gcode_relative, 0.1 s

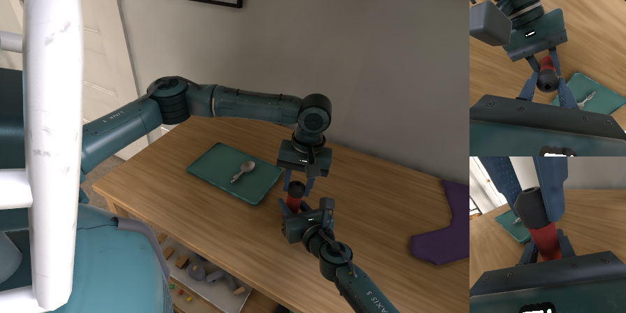R 533 28 44, 45 86 -25, 89 -47 0, 35. L 526 15 114, 0 0 -100, -49 87 0, 39. Base. Camera 91 -214 593, 54 55 -64, 73 -68 2

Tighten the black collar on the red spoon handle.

T1 G91 G1 X0.0 Y0.4 Z0.1 A-0.1 B0.2 C1.4 S25.4
T2 G91 G1 X0.4 Y-0.3 Z-0.6 A0.0 B0.0 C-13.0 S0.0
